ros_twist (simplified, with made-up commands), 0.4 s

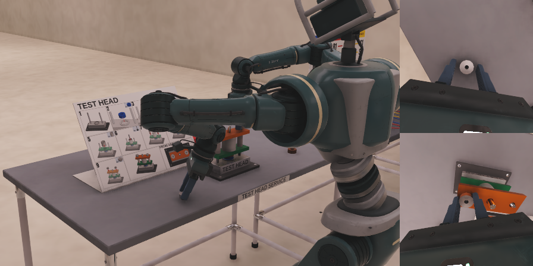R 455 -49 154, 0 0 -100, -39 92 0, 28. L 373 282 23, 24 33 -91, 80 -60 0, 44. Base. Camera -645 1149 628, 71 -64 -30, -67 -74 0

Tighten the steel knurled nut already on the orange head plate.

right_twist: {linear: {x: 0.000, y: 0.000, z: -0.001}, angular: {x: -0.01, y: 0.00, z: -2.22}}
right_gripper: {position: 0.000}
left_twist: {linear: {x: 0.004, y: 0.002, z: -0.004}, angular: {x: -0.52, y: 0.41, z: 0.00}}
left_gripper: {position: 0.044}
cmd_vel: {linear: {x: 0.000, y: 0.000}, angular: {z: 0.000}}
